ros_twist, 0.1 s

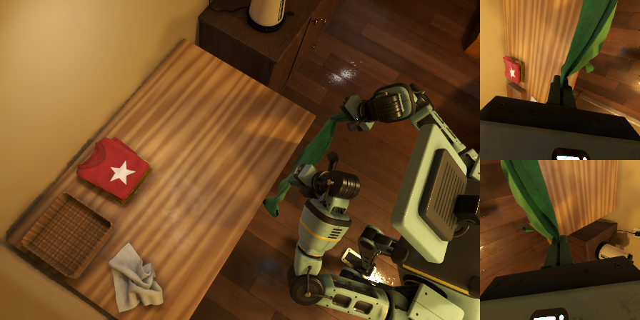R 576 -143 300, 52 2 -85, 86 0 52, 3. L 578 134 302, 52 -4 -85, -85 0 -52, 3. Base. Camera 593 604 1412, 13 -36 -92, -83 -56 10

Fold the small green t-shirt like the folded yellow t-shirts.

right_twist: {linear: {x: -0.002, y: 0.000, z: -0.046}, angular: {x: 0.00, y: 0.00, z: 0.00}}
right_gripper: {position: 0.000}
left_twist: {linear: {x: -0.002, y: 0.001, z: -0.052}, angular: {x: 0.00, y: 0.00, z: 0.00}}
left_gripper: {position: 0.000}
cmd_vel: {linear: {x: 0.000, y: 0.000}, angular: {z: 0.00}}
